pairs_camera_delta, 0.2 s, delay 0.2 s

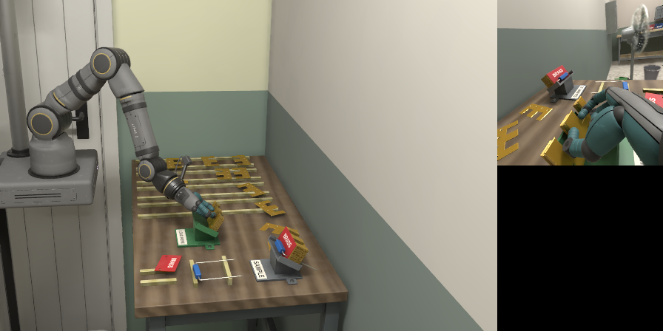R -92 132 1627, 78 51 36, 19 35 -92, 10, tips 16 23 91, 15 53 92, 6 37 53. Base. Camera 1626, 3 -93 -36

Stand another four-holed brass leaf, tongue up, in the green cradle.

position x=-2 y=+3 z=+0 grip=+2 thumb thumb_x=+0 thumb_y=-2 thumb_z=+0 index index_x=+0 index_y=+2 index_z=+0 middle middle_x=+0 middle_y=+0 middle_z=+0 | base forward=+0 left=+0 turn_left=+0.0
